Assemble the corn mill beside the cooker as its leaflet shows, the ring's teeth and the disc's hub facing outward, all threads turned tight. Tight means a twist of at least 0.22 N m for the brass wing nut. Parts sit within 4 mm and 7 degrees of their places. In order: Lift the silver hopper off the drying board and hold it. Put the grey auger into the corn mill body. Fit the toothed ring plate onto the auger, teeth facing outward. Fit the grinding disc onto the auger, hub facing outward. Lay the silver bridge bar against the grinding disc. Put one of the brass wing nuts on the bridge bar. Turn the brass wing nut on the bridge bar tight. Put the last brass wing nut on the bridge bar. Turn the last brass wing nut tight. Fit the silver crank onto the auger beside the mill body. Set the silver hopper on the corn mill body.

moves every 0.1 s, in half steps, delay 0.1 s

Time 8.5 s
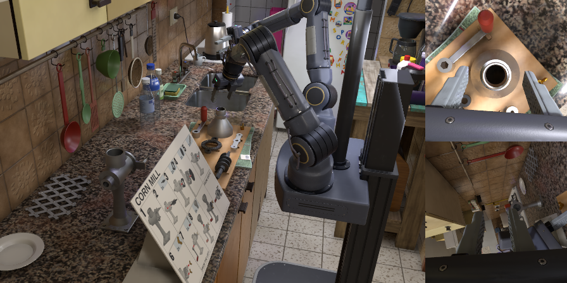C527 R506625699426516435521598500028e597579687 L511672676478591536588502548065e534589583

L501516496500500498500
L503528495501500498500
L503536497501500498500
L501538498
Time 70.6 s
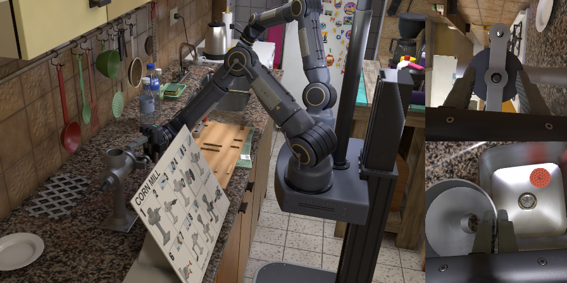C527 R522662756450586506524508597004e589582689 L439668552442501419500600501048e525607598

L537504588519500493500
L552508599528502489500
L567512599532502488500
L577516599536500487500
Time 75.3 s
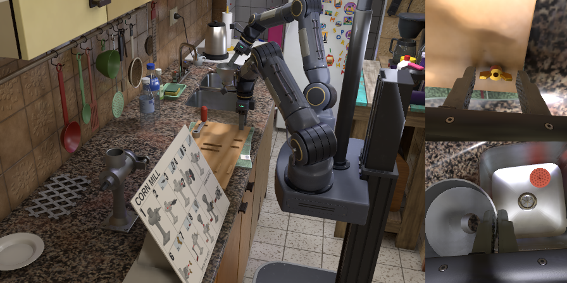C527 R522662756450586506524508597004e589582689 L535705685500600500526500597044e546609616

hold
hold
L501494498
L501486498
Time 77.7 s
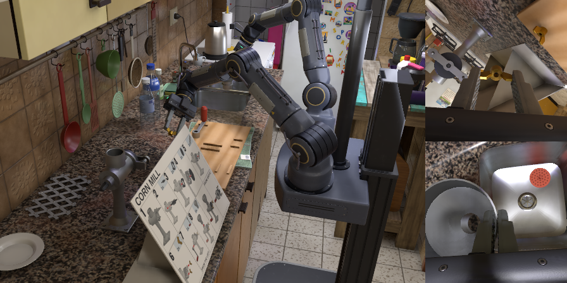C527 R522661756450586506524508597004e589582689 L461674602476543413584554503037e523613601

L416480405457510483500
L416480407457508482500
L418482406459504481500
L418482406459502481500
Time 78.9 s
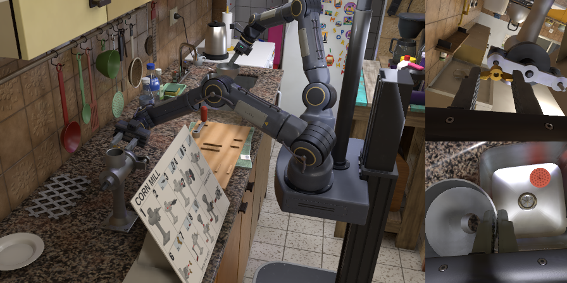C527 R522662756450586506524508597004e589582689 L429667561476500403594525477037e507630592

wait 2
L503500495
L503498495500502500500
L501498494
L500498490499502502500
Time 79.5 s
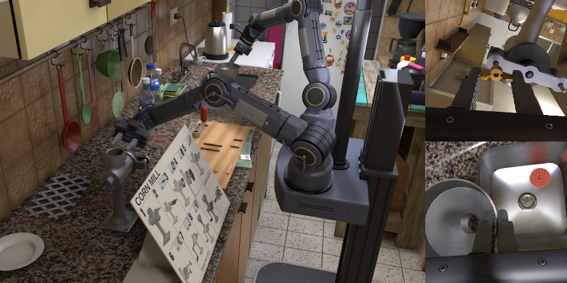C527 R522662756450586506524508597004e589582689 L429667561475499403594525476037e507629592

L499500488499502502500
L499498488
L499498488
L501498485
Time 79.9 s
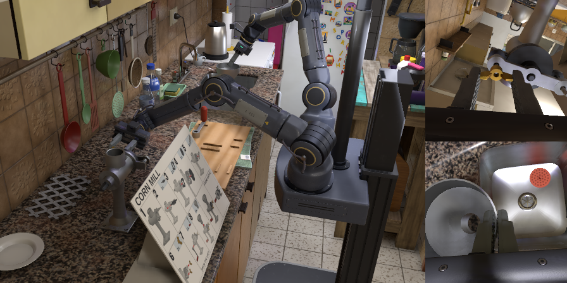C527 R522662756450586506524508597004e589582689 L428667559474499403593526475037e507629591

L501500485
L499500486
L499500488500500500500
L499500488
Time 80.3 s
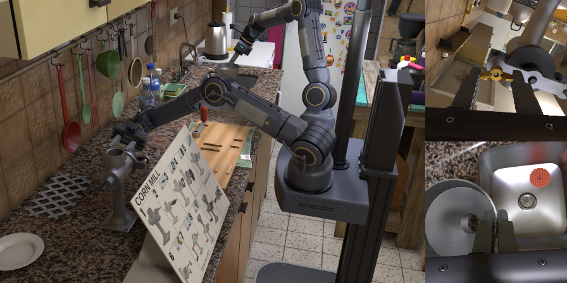C527 R522662756450586506524508597004e589582689 L428667557474498403593526474037e507628590

L502500489
L502500489
L502500489495500479500
L502500489485498444500
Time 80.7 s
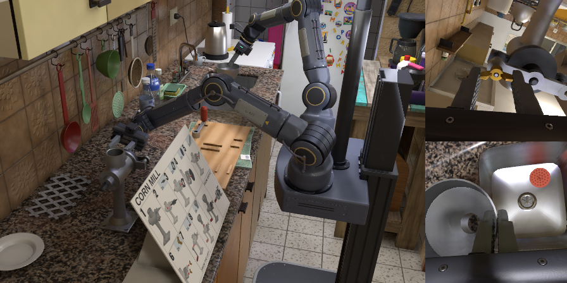C527 R522662756450586506524508597004e589582689 L427667556474498404594520474037e507628590

L502500489479498421500
L502500489475498413500
L502500489475498413500
L504500489475496413500e493504489
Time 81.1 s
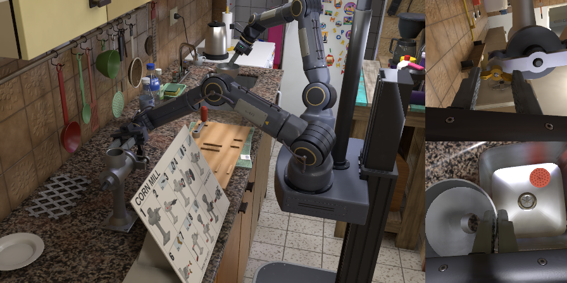C527 R522662756450586506524508597004e589582689 L427667556473498404584451477037e506628590

L504500489475496413500e493504487
L504500489475496413500
L504500491475496411500
L504500491475496411500
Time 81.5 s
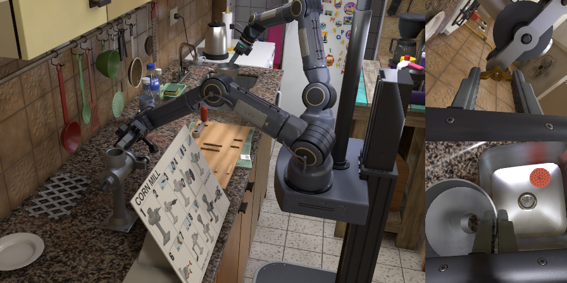C527 R522662756450586506524508597004e589582689 L427667556473498404544411489037e506628588

L504500491482496434500
L504498491491496469500
hold
hold
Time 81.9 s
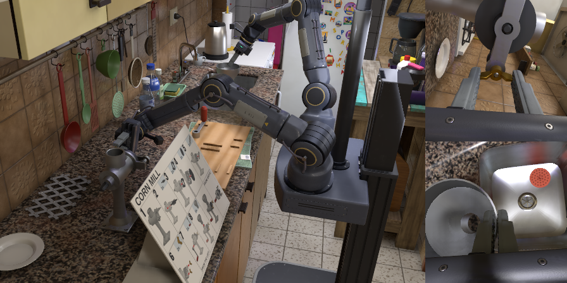C527 R522662756450586506524508597004e589582689 L427667556474499404516401497037e506628588

L501498498500500500500
hold
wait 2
L503498495500500500510
L503498495500500500509
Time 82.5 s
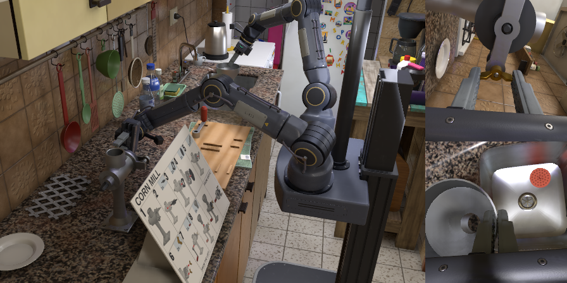C527 R522662756450586506524508597004e589582689 L427667556473499404516401497037e506628588

hold
hold
L500500498
L490496500498498500500
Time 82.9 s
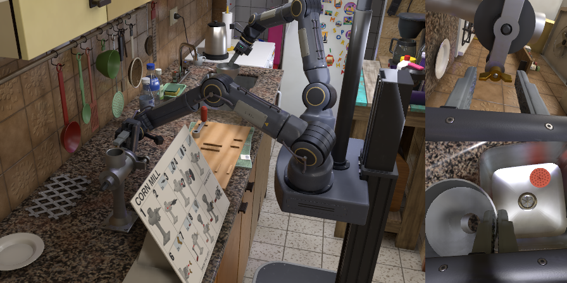C527 R522661756450586506524508597004e589582689 L427667556473499404516401497046e506628588

L480490503
L480478503
L490468500
L503476497
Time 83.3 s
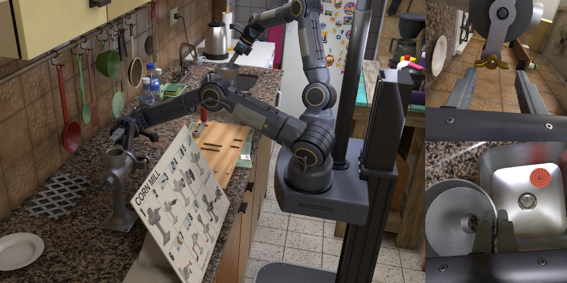C527 R522662756450586506524508597004e589582689 L423663557475498403516401498046e505631588

L515496494
L531512491503500512500
L546516485508500527500
L554506483510500533500
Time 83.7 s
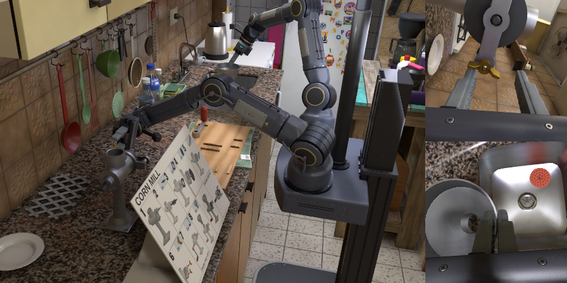C527 R522662756450586506524508597004e589582689 L428664556474498404525403495046e507625588

L552494484510498533500
L537478489510498535500
L515468494510498535500
L494466499508498533500
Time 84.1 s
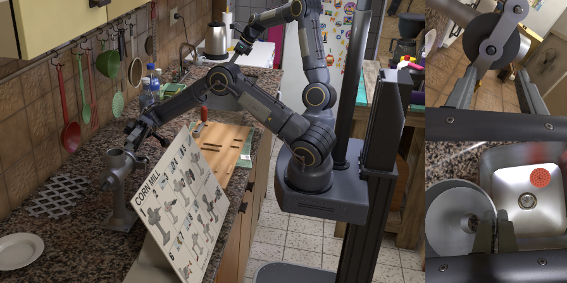C527 R522661756450586506524508597004e589582689 L436661554474498403548413489046e511617588

L478472503508498535500
L470488505508500535500
L468506505508500535500
L482528502508500533500
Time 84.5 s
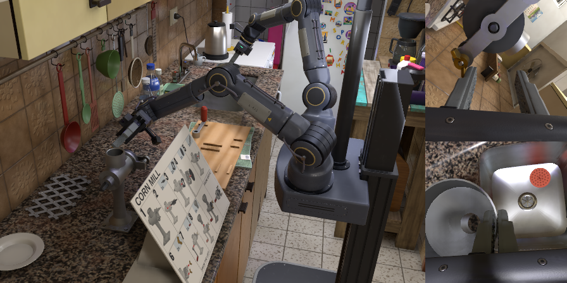C527 R522662756450586506524508597004e589582689 L430658555476498403569429484045e509621588

L498542499508502535500
L515550494510502535500
L536558487511500530500
L544534485509500531500
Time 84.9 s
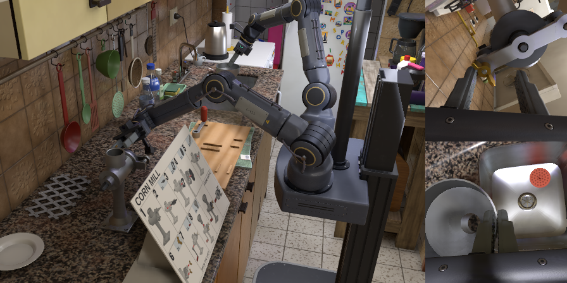C527 R522662756450586506524508597004e589582689 L432668555475498403585451480046e508625590

L542510488510498533500
L533486490510498535500e511472493
L522470491510498535500
L503462497508500535500
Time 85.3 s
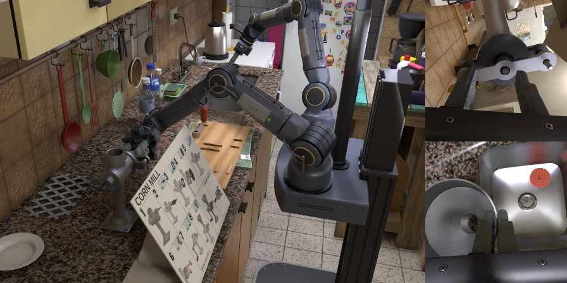C527 R522662756450586506524508597004e589582689 L438666553476499403594475477046e510619589

L488466501508500533500
L474482504508500535500
L470504505508498535500
L472526505508500533500
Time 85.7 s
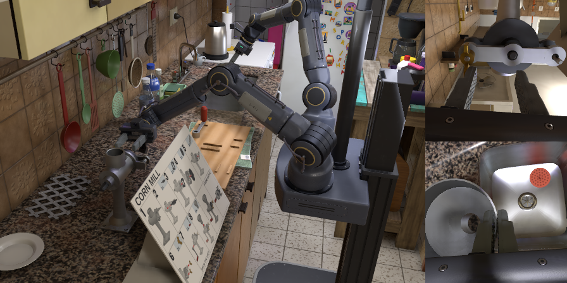C527 R522662756450586506524508597004e589582689 L434663554477498403597501477045e509621589

L476542504510502533500
L491554498510500533500
L507558494510500533500
L523540493510500533500
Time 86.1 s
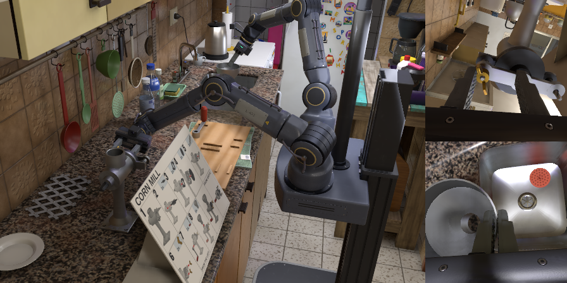C527 R521662756450586506524508597004e589582689 L431672555477498403594527478046e506629591

L533518490510500533500
L537492489510500533500
L531474491510500535500
L513466495510500535500
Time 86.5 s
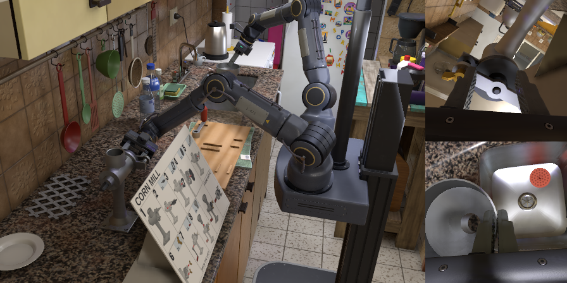C527 R522662756450586506524508597004e589582689 L437673553477500403584551480046e509624592

L498466499510500533500
L478478503508500535500
L463492507508500535500
L457512508508500535500
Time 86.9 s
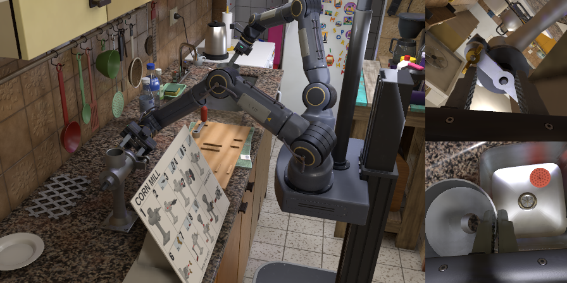C527 R522662756450586506524508597004e589582689 L433668554477500403568572484045e509624592

L459528508508500533500
L470542505510502533500
L486546501510502533500
L509534496510502533500
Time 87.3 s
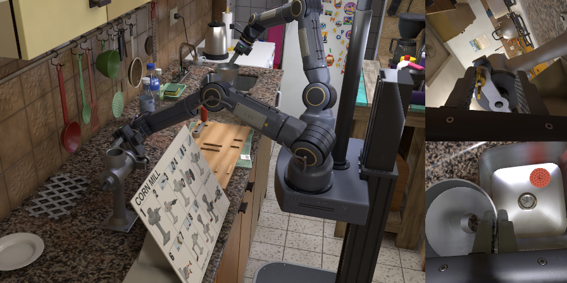C527 R522662756450586506524508597004e589582689 L427675556477500403547588489047e505636592

L530526489510500533500
L540502486510500533500e508466500
L537486489510500535500
L521472493510500535500
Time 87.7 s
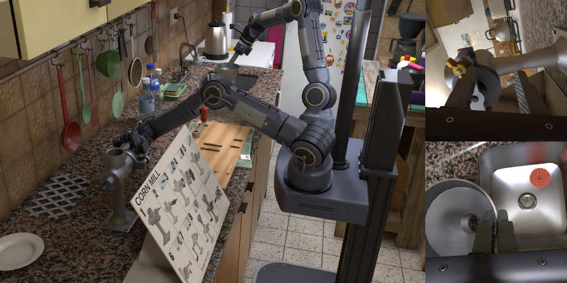C527 R522661756450586506524508597004e589582689 L433677554476501403524597495046e507630593

L501468498510500533500
L480470503510498533500
L466472506510498533500
L471474501505500521500
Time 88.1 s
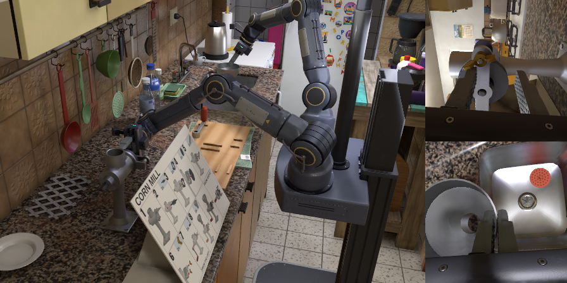C527 R522662756450586506524508597004e589582689 L430671555477502403499600502045e507629592

L486474491501502506500
L497484488494500475500
L503494493485500446500
L503500497482500432500
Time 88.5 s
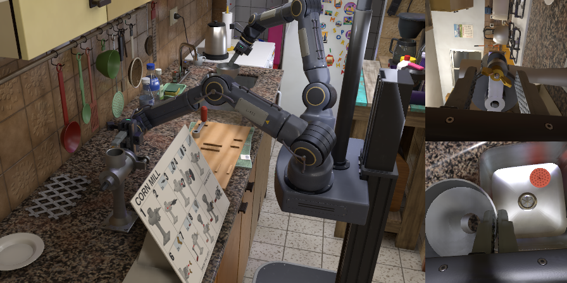C527 R522662756450586506524508597004e589582689 L428667554477501403515599498046e507628591

L503500497482500434500
L501500498489500455500
L501500498496500482500
hold
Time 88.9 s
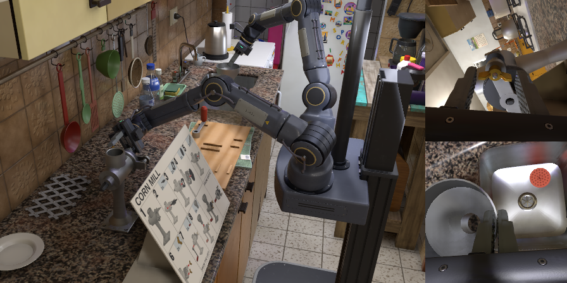C527 R522662756450586506524508597004e589582689 L428667555477501403546588490046e507629591

hold
L501498498500500500478
hold
hold
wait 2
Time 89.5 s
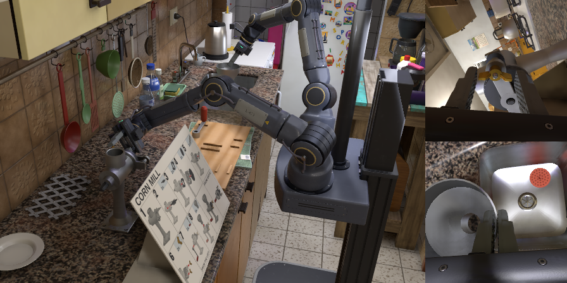C527 R522662756450586506524508597004e589582689 L427667555477500403546588490037e507629591

hold
L503502495500500498500
L503502495494500477500
L503502497488500451500
L503502497487500437500
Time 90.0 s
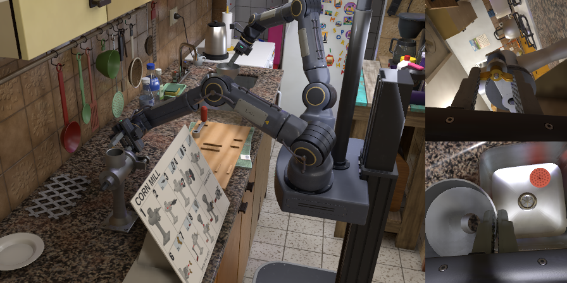C527 R522662756450586506524508597004e589582689 L427667555477500403556582487037e506629591

L503502497487500435500
L505502497487500435500
L505502497486500433500
L505504497486500433500
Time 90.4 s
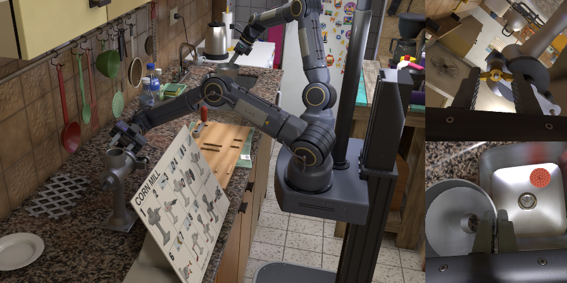C527 R522662756450586506524508597004e589582689 L427667555477500403587545479037e506628590

L505504497484498434500
L507504496484498432500
L507504496486498433500
L507504496490498449500
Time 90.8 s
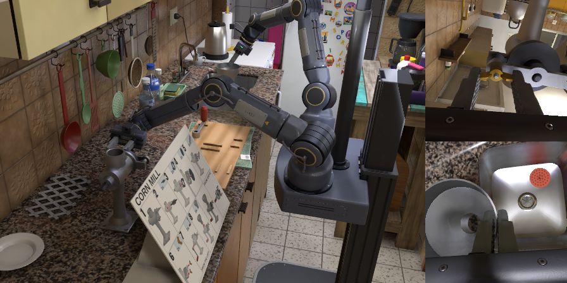C527 R522662756450586506524508597004e589582689 L427667555477500403597498477037e506628590

L507504496495498468500
L507504496498498484500
L509504496500498492500
hold
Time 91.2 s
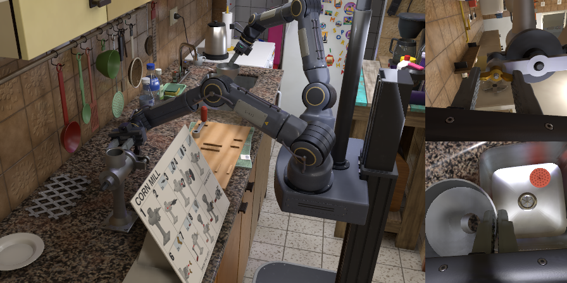C527 R522662756450586506524508597004e589582689 L427667555476500403595479477037e506628589

hold
L503498497500500500500
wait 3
L501498498
hold
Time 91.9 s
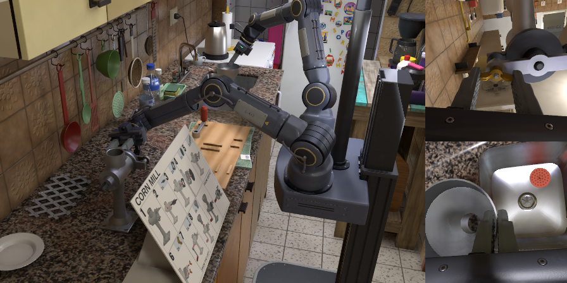C527 R522662756450586506524508597004e589582689 L427667555476500403595479477037e506629590

hold
hold
L501498498500500500511
hold
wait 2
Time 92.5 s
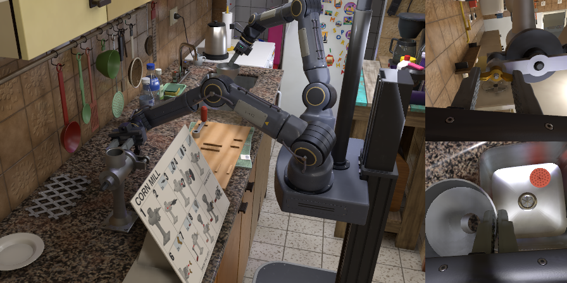C527 R522662756450586506524508597004e589582689 L427667555476500403595479477045e506629590

L503500497
hold
hold
L508502506502498500500
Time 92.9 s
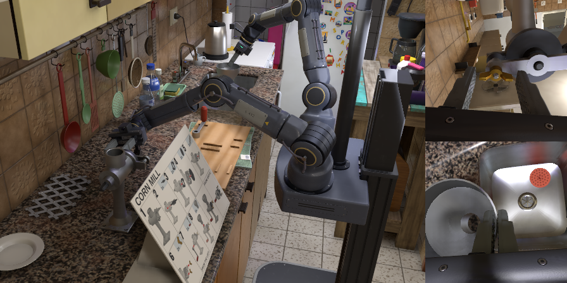C527 R522662756450586506524508597004e589582689 L427667555476500403595479477048e506629590

L512504518504498499500
L514504534512498509500
L516504543522498526500
L519506545536496541500
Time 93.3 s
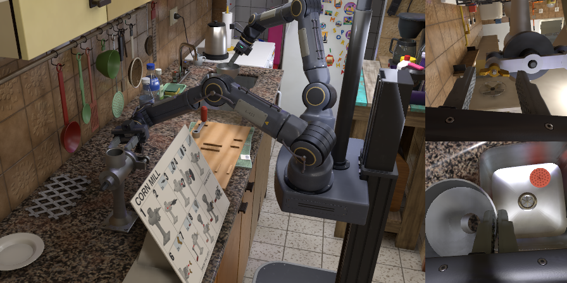C527 R522662756450586506524508597004e589582689 L430668562477507403597488477048e508628592

L520508541550494554500
L525512529555488559500
L532516523555484559500
L540518519557478556500
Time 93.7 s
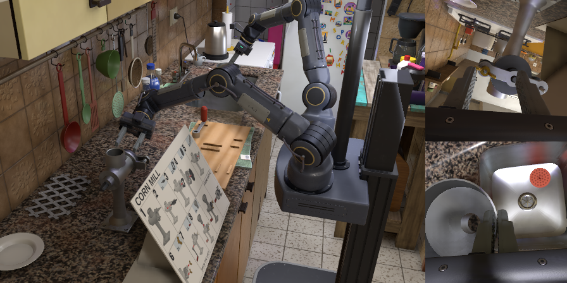C527 R522662756450586506524508597004e589582689 L435671569476534409592537489048e512617590

L543518518556474555500
L545520518556468553500
L545518516555462551500
L545518516556458546500
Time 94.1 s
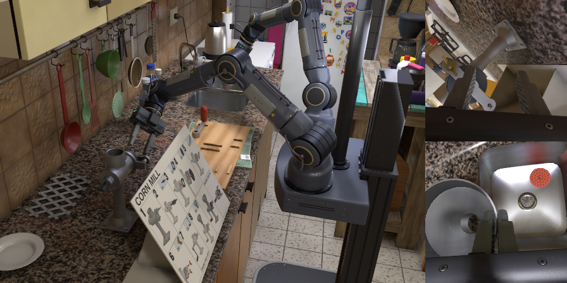C527 R522662756450586506524508597004e589582689 L444675574477559423569566530048e518604584

L545518518555454542500
L545516518554448539500
L546516520554444537500
L548516520552440531500
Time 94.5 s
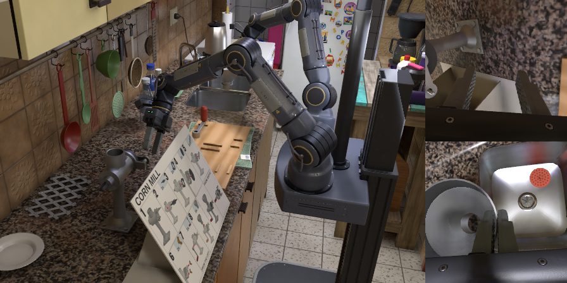C527 R522662756450586506524508597004e589582689 L454679579481580443528560575048e524594576

L546516520551438525500
L544516520548436520500
L544520520547434516500
L542524521545430510500
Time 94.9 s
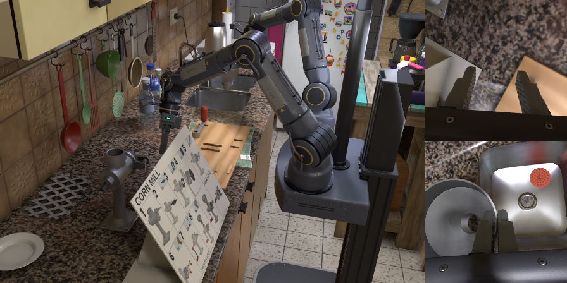C527 R522662756450586506524508597004e589582689 L463683584488594467478530593048e529588569

L538526522544428504500
L534528523541430501500
L534526521536436498500
L524518515526452496500
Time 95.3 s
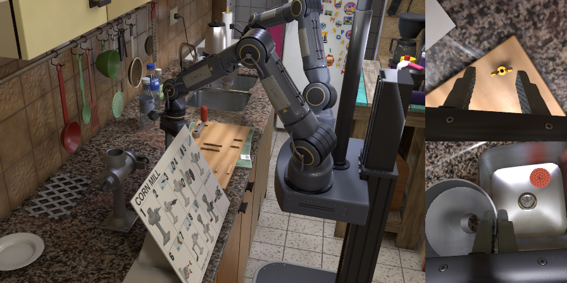C527 R522662756450586506524508597004e589582689 L470689589497600493433503575048e530586563

L516510508516470496500
L507504504508486498500
hold
hold
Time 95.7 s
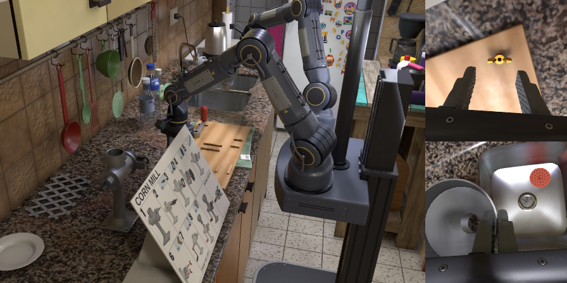C527 R522662756450586506524508597004e589582689 L472691591499600500423500564048e530586562

hold
L501506498500498500500
L500514500500494500500
L498526500502490500500
L499534502502488500500
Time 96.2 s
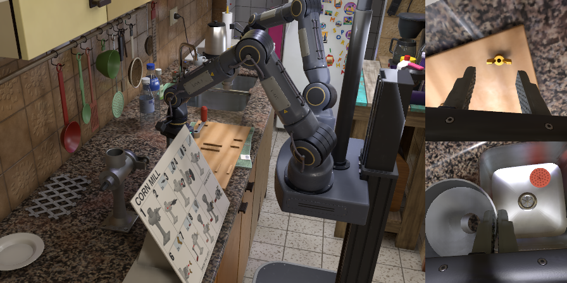C527 R522662756450586506524508597004e589582689 L472694591499600500421500561048e528588563

L499540502502488500500
L499540502500492500500
L500534498500496500500
L501526498
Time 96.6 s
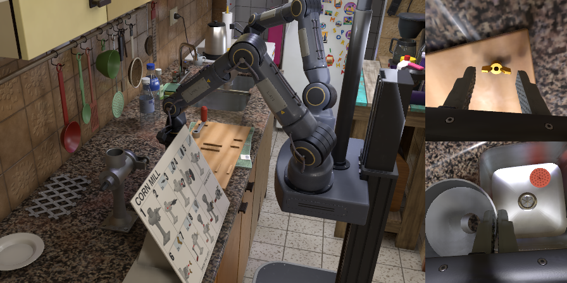C527 R522662756450586506524508597004e589582689 L471702592500600500417500556048e524591566

L503520497
L502512500
hold
L501500498
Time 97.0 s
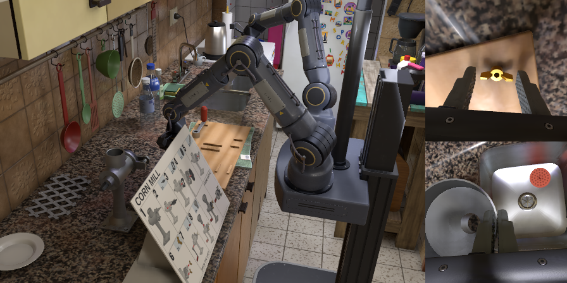C527 R522662756450586506524508597004e589582689 L471705592500600500417500556048e523593567

hold
hold
L500498498500500500476
hold
hold
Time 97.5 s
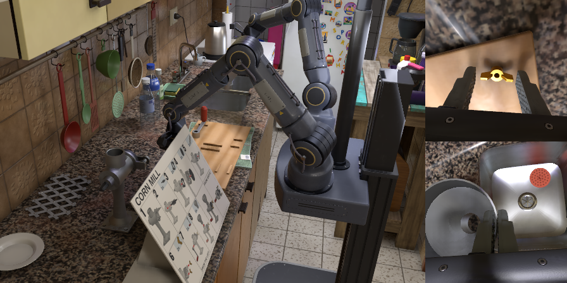C527 R522662756450586506524508597004e589582689 L471705592500600500417500556048e523593567

hold
hold
hold
L501498498
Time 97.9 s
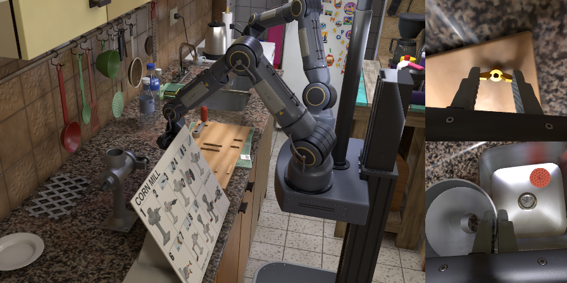C527 R522662756450586506524508597004e589582689 L471705592500600500417500556037e523593567

L501490498
L501480498
L501466496496506501500
L500458492490518502500
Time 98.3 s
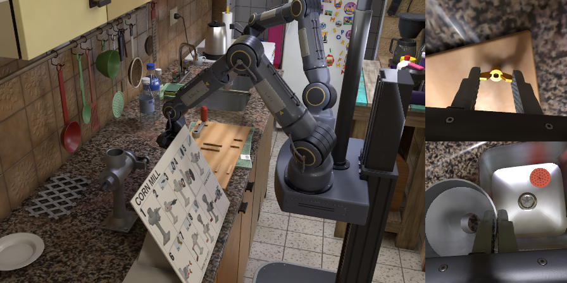C527 R522662756450586506524508597004e589582689 L471703591500600500417500556037e525591566

L494456485479536505500
L491462478466552506500
L490466476459562501500e511498528
L490466474454570498500e509502531
